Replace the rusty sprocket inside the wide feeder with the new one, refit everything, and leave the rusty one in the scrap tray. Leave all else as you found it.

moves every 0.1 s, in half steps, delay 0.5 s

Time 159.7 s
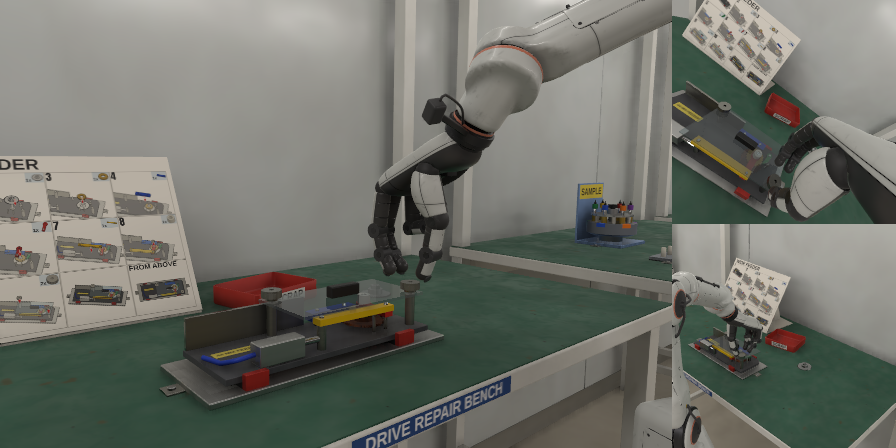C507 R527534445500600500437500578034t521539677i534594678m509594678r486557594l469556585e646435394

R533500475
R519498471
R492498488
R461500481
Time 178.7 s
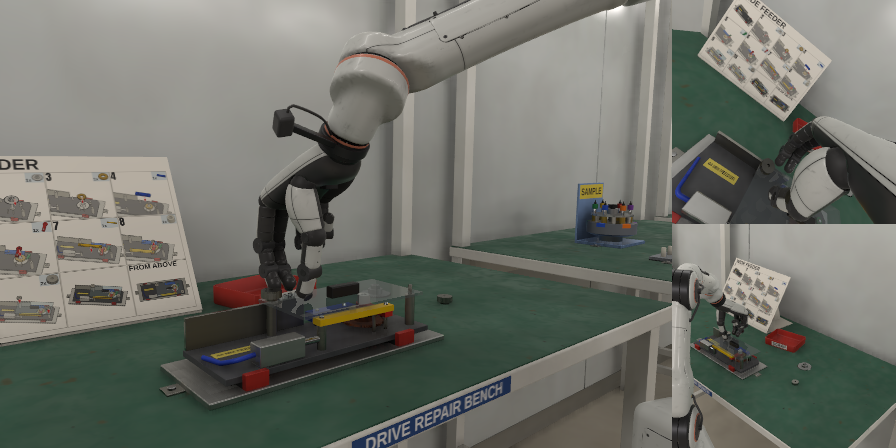C507 R487538434500600500438500578034t521539677i533595678m509594678r486557594l470555585e609442399

R481500465i500498500m501495499
R477498521498500502500i500501500m501492498
R466498569m500491498
R496500562m500497499
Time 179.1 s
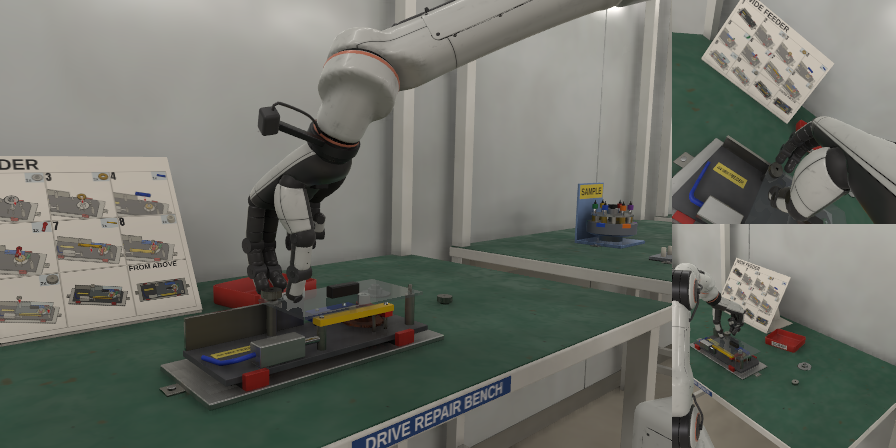C507 R479538428500600501438499579037t521539677i534595678m508599679r486557594l470555585e603444397

R535498527m500501500
R541498531
R535500545t492503499
R552502510t491509498
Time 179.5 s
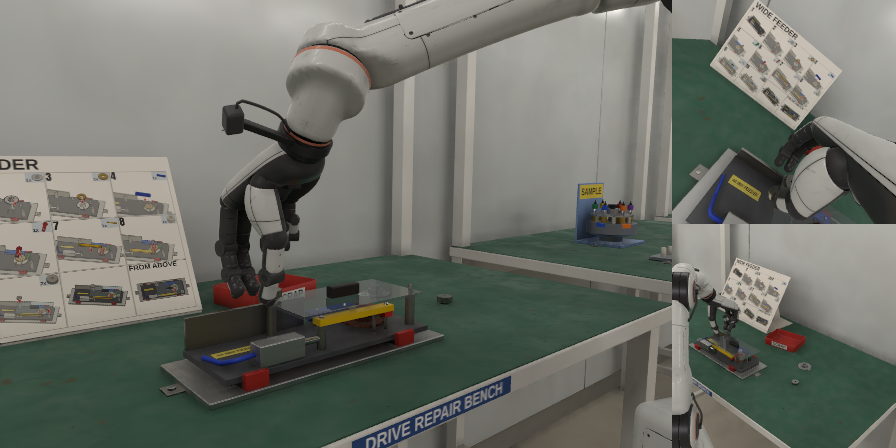C507 R472538431500600500438500578033t521539677i534594678m509593678r486557594l470555585e597448398

R567500462t494512497
R539498459t499503499
R491498482t502499500
R453502472t503498501i499495499
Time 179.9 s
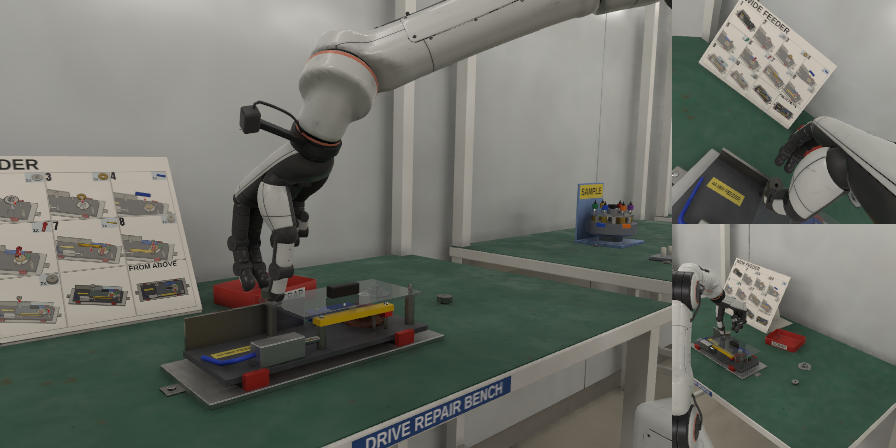C507 R479538437500600500438500578043t524530678i534594678m509594677r486557594l470555585e602445400

R438500448i500495499
R458500445i500493499
R481498465
R477498521i500501500m499492498
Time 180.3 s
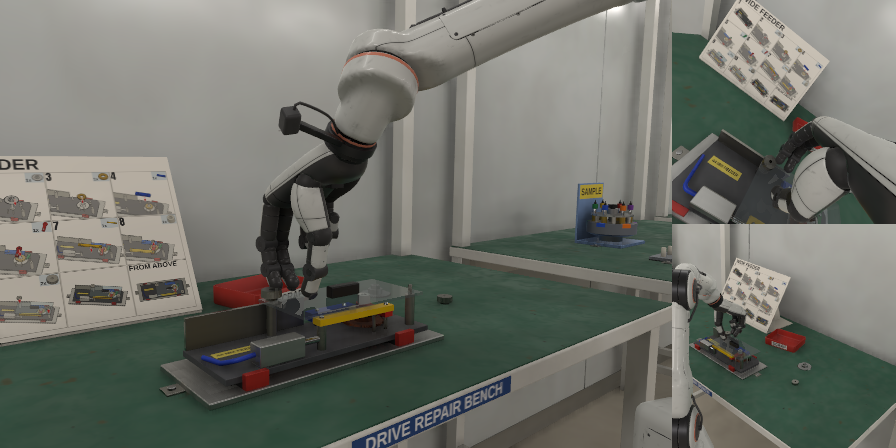C507 R486538432499600501438499579034t519540676i534598679m509594678r486557594l470555585e609442398

R464498569m499491498
R494500562m499497499
R535498529m500501500
R543496531m500502501
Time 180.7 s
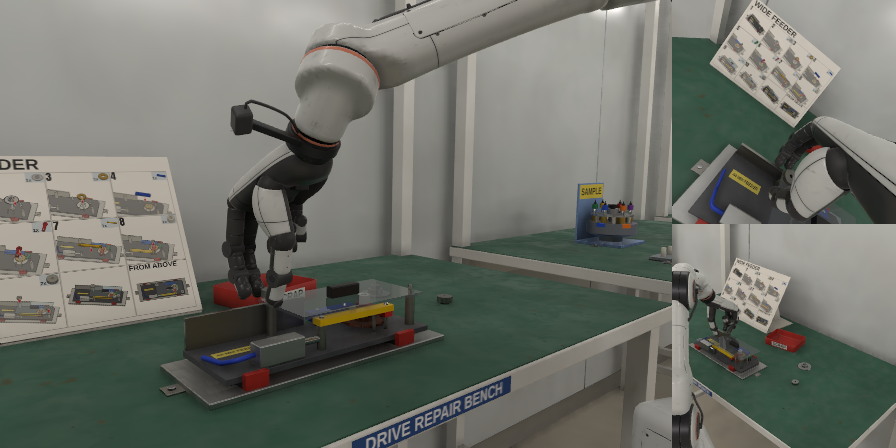C507 R476538424500600501438499578037t521539677i534593678m510601679r486557594l470555585e601445396

R534500545t492503499
R550502510t491509498
R567500460t495512498
R541496459t500503500
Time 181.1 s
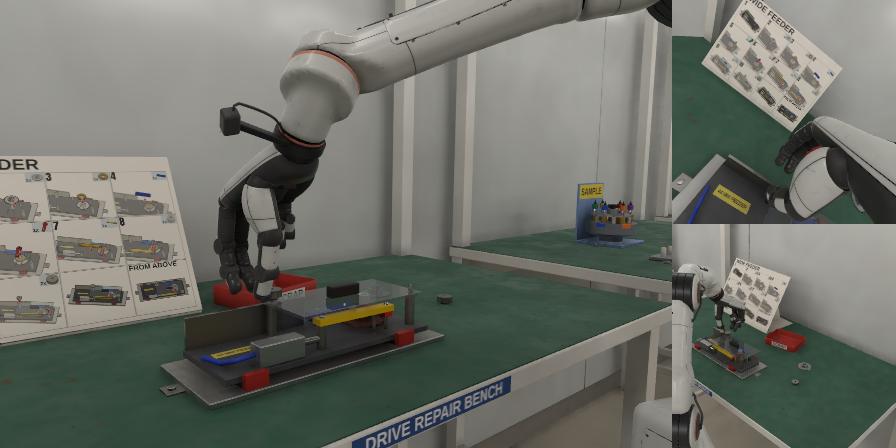C507 R475538433500600499438500578036t528537677i534594678m509593677r486557594l470555585e600446399

R493498482t502499501
R453502474i500494500
R436498450i500494499
R456500445t501500500i500492499
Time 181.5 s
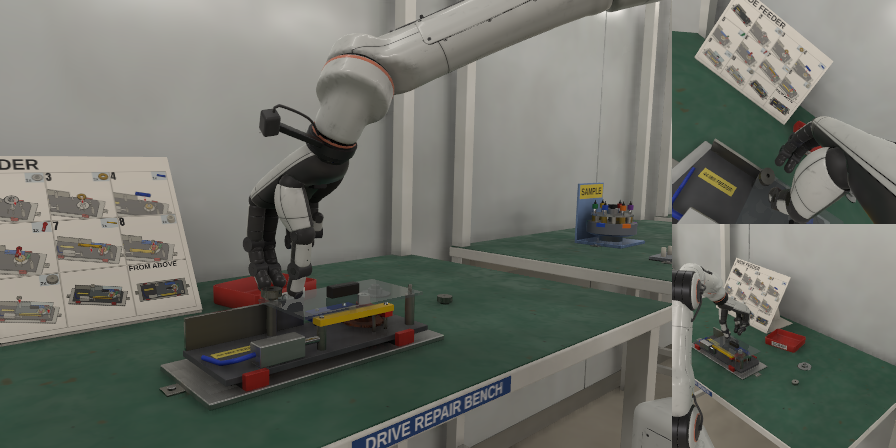C507 R486538434499600500438500578033t519540676i534594678m509594678r486557594l470555585e609441398

R481500465i500498499
R477500521i500501500m500492497
R464498569m500491497
R494500562m500497499
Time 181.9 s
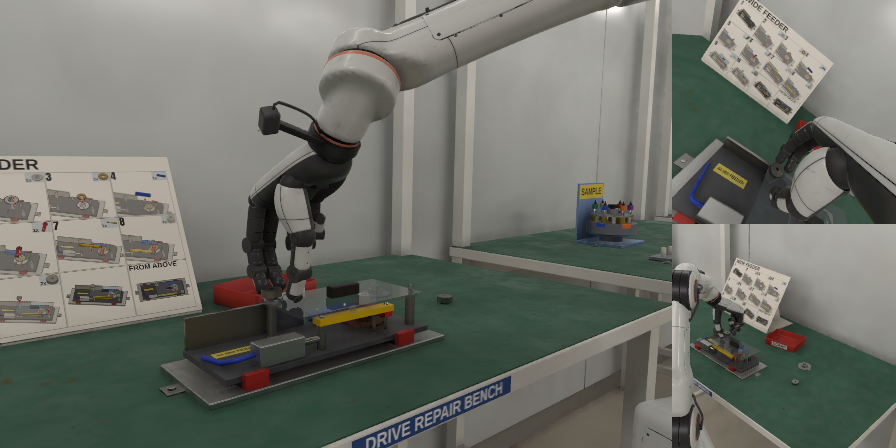C507 R479538428500600500438499579037t521539677i534595678m508599679r486557594l470555585e603444397

R535498529m500501501
R543496531
R535500543t491502499
R552500510t490509498
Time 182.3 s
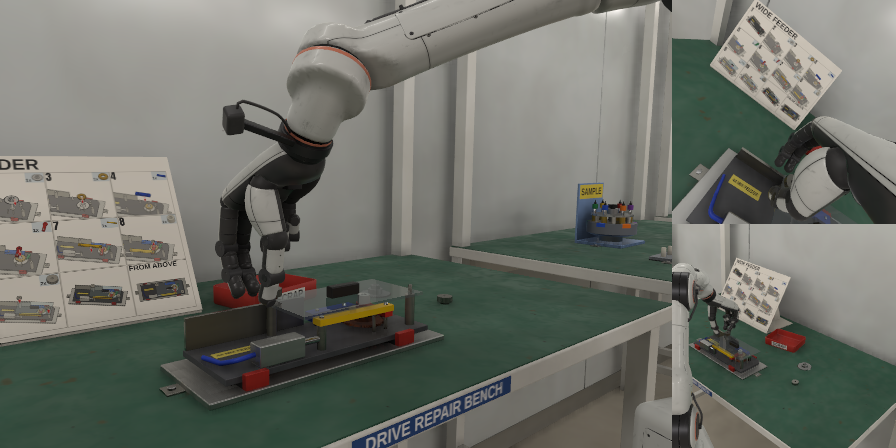C507 R472538431500600500438500578033t521539677i534593678m509593677r486557594l470555585e597448398

R567498462t494512497
R539496459t500503499
R489498482t502500500
R451502472t503498501
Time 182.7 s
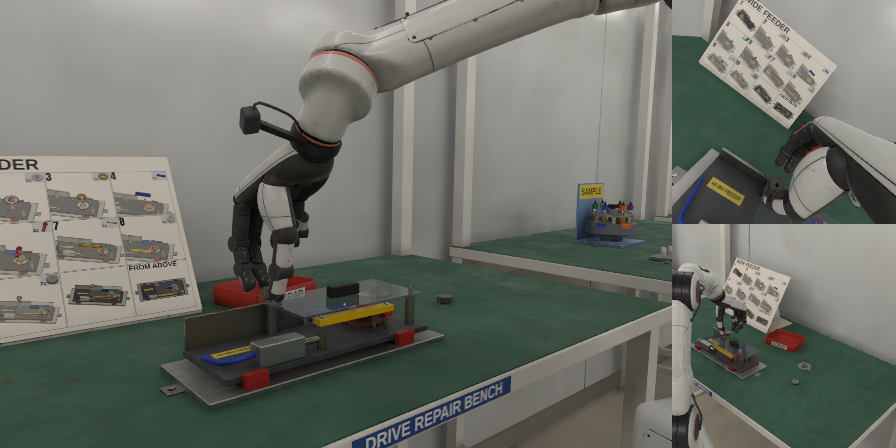C507 R479538437500600500438500578043t523530678i533594678m509594678r486557594l470555585e602445400

R438500448i501495500
R458500445i500493499
R481500465i500498499
R477498521i500501500m500491497
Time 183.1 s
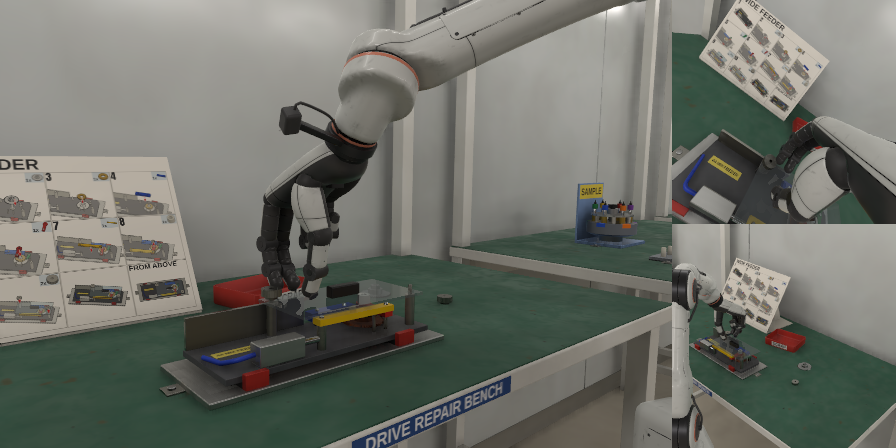C507 R486538432499600501438499579034t519540676i533598678m509594678r486557594l470555585e609442398

R464498569m500491497
R494500562m500497499
R535500529m500501501
R543496531m500502501
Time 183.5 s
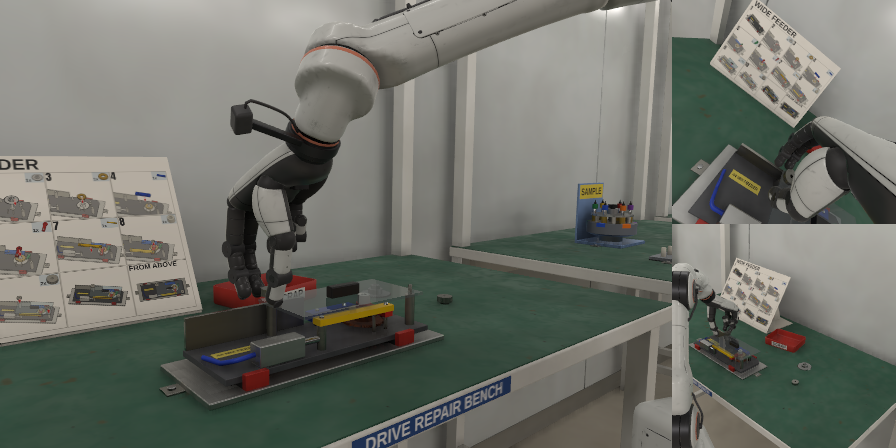C507 R476538424500600501438499578037t521539677i534593678m509601680r486557594l470555585e601445396

R535500545t492503500
R550500508t491509498
R567498462t495512498
R539496459t500503499
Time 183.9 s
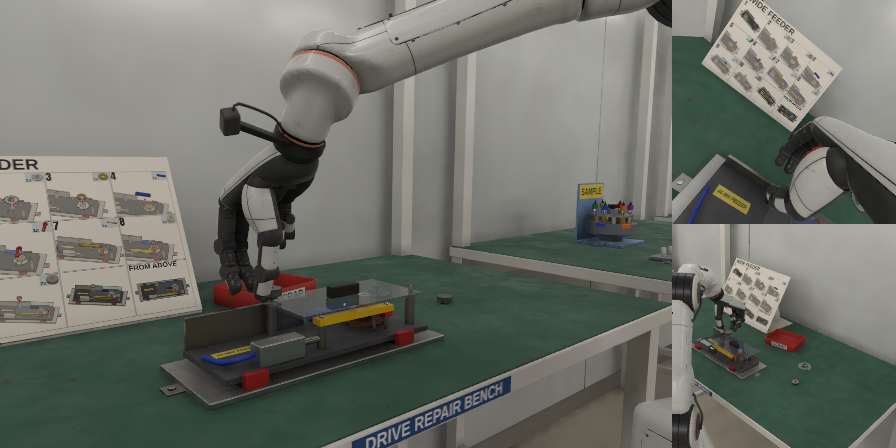C507 R475538433500600499438500578036t528537677i534594678m509592677r486557594l470555585e599446399

R491500482t502500500
R453502472t503498501i500495499
R438500448i500495499
R458500447t501499500i499493498
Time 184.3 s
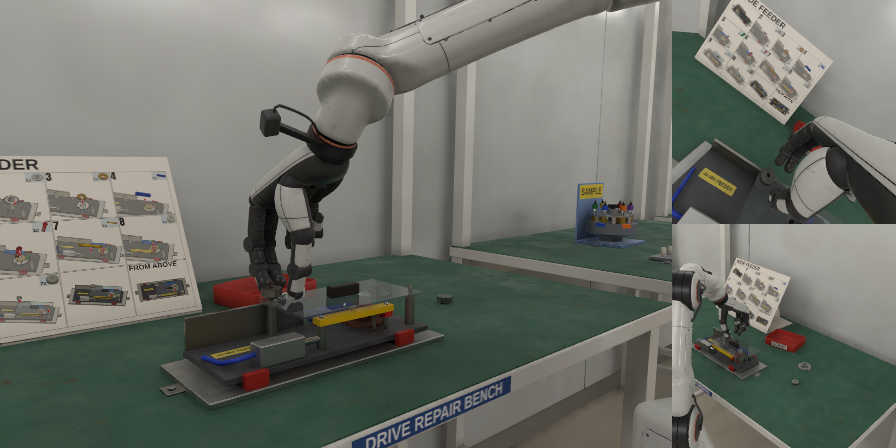C507 R486538434499600500438500578033t519540676i534594678m509594678r486557594l470555585e609441398

R483500467i500498499
R477500523i500501500m500493498
R466500571m499494498
R494500562m500498499
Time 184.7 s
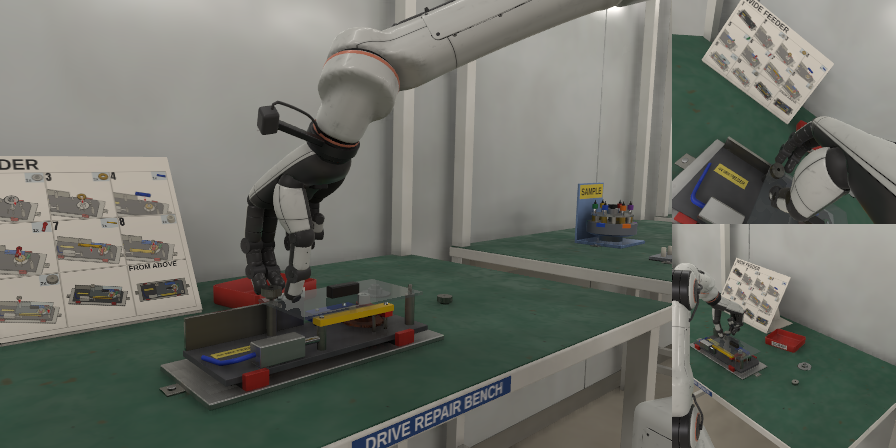C507 R480538429499600500438499579036t521539677i534597679m509597679r486557594l470555585e606443398

R535498529m500501500
R543496531t496501500
R530500545t493504499
R518500513t494510498
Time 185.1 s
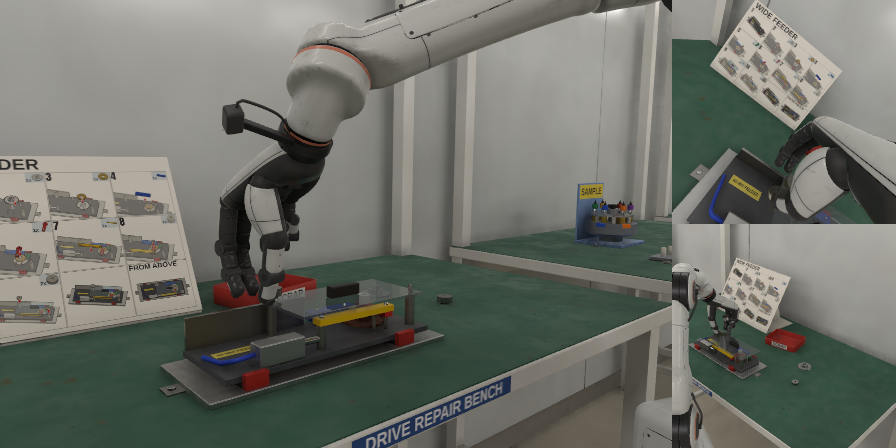C507 R472538430500600500438500578033t522539676i534594678m509593678r486557594l470555585e597448398

R515500469t499510498
R505500458t501506499
R493500470t502501500
R494500486t502498501
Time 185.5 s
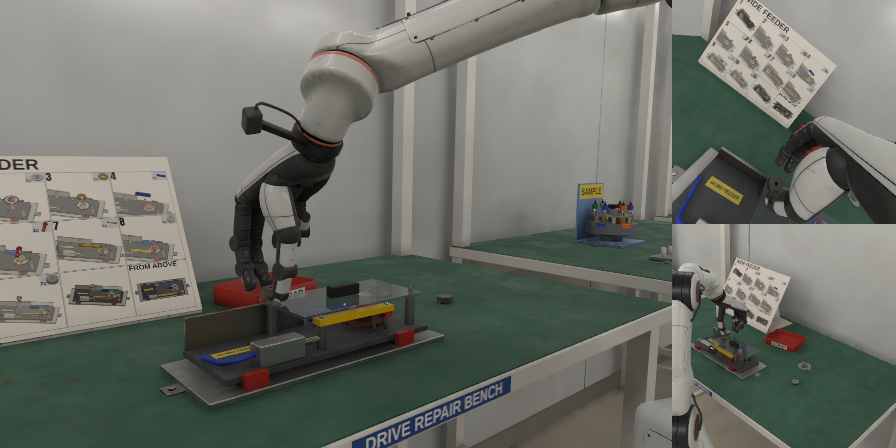C507 R478538436500600500438500578043t522530678i534594678m509594677r486557594l470555585e601445399

Rt502497501
hold
hold
Rt500505500i500496500m500496500
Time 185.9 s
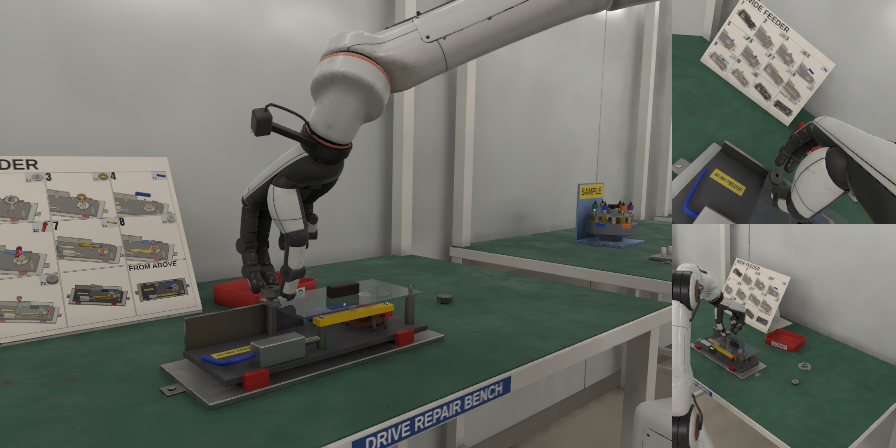C507 R479538431499600500438499578031t519542676i534594678m509594677r486557594l470555585e603444398

hold
Rt500505500i500496500m500496500
Rt500504500i500496500m500496500
Rt500504500i500496500m500496500
Rt500501500i500496500m500496500
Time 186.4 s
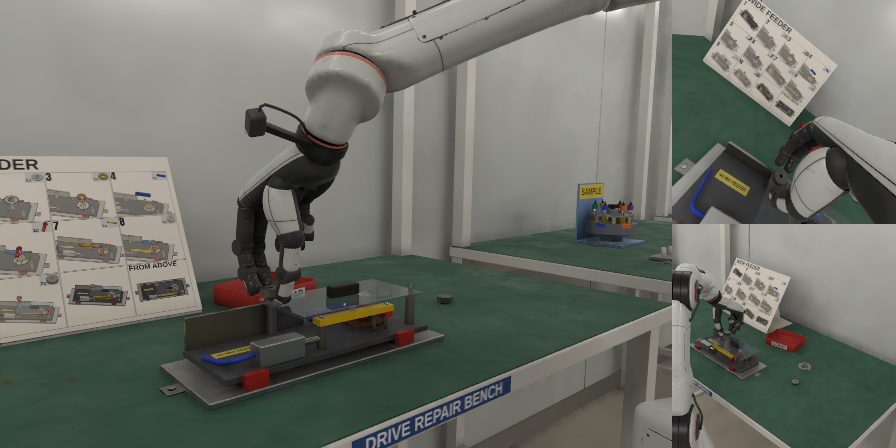C507 R479538431500600500438500578032t521540677i534593678m509593678r486557594l470555585e603444398

Ri500499500m500499500
Rt501508498i499498499m500497499r500500498l501500498
Rt501516495i499495498m499495497r500500496l501500496
Rt502520494i499492498m499492497r500500496
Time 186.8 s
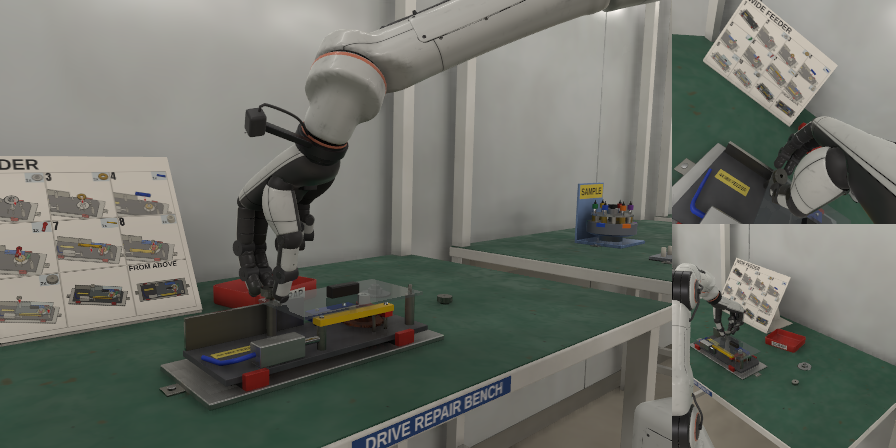C507 R479538431500600500438500578022t521545677i534588678m509588678r486557594l470555585e603444398

Ri499492497m499492496r500500496l501501496
R500496502t501517495i499491498m500491497r500500496l501501496
R500494502r500500496
R502490500i499492498m500492497r500501496l500501497
R502486500r499501496l500501497
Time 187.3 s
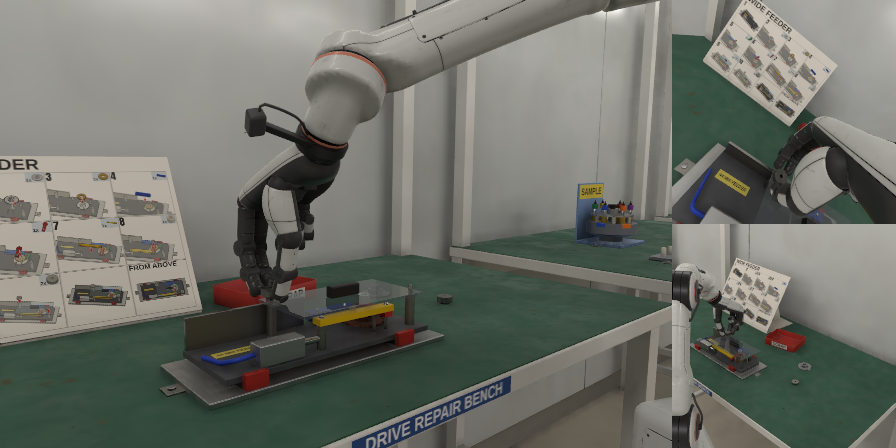C507 R479538431500600500438500578019t522547676i533587678m509588678r486557591l470556582e603444398

R502482500
R500474500500498500500r499501496l500501497
R496462502500496500500
R480464505500490500500
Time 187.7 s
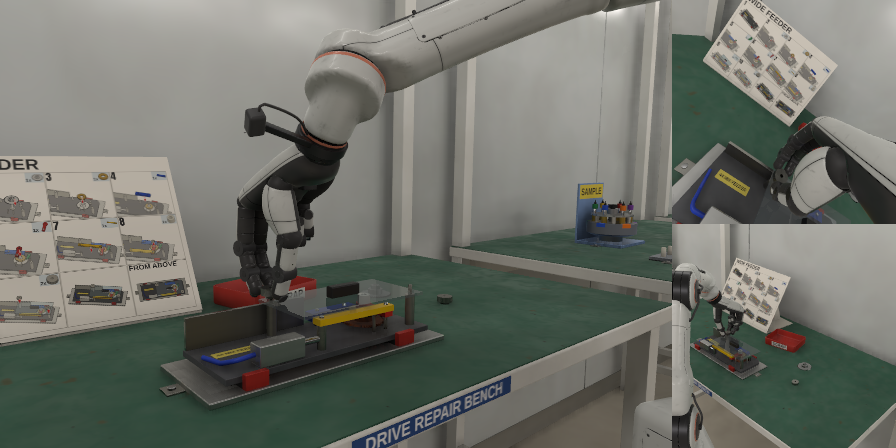C507 R479538431500600500438500578018t522547676i534586678m509587678r486557586l470557578e603444398

R458478507500478500500i498493497r500502498l500501498
R444492510500468500500
R440496514500466500500
R438496514498466502500
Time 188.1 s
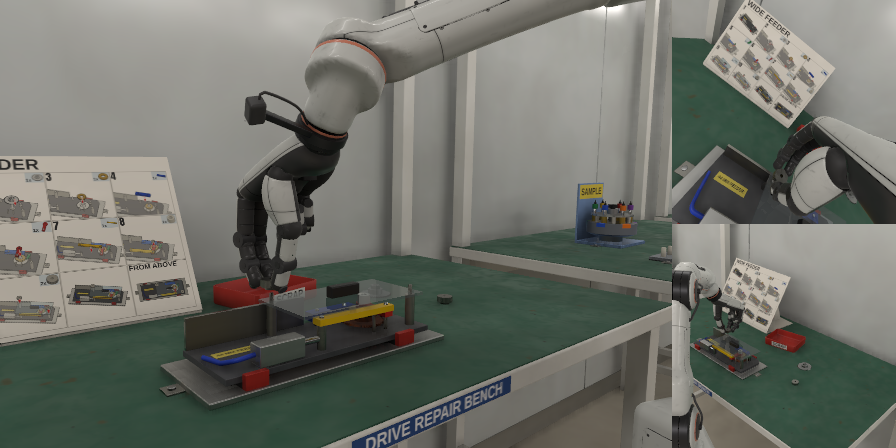C507 R479533431500600500437500578018t521547676i534586678m509587678r486558582l469558574e604444398

R438498512498464504500
R438498512500464504500
R438498514500466504500
R438508514498468504500
